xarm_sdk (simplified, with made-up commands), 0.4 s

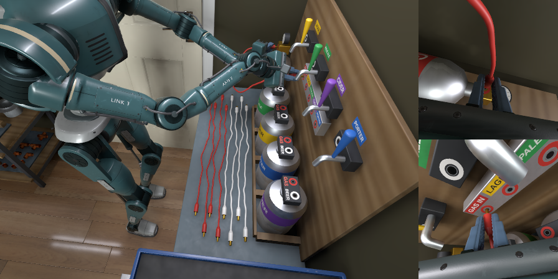R 693 137 350, 84 36 -40, 1 -75 -66, 14. L 634 405 302, 57 82 -3, -1 4 100, 14. Base. Camera 454 -582 839, -5 63 -78, 99 10 2
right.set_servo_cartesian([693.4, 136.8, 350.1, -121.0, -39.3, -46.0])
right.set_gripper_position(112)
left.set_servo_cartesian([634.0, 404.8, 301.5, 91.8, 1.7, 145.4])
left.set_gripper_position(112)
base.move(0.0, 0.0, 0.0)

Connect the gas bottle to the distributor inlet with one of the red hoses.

right.set_servo_cartesian([700.4, 135.9, 350.2, -121.1, -39.3, -46.1])
right.set_gripper_position(4)
left.set_servo_cartesian([642.2, 404.6, 301.5, 91.8, 1.8, 145.1])
left.set_gripper_position(0)
base.move(-0.2, 0.0, 0.0)
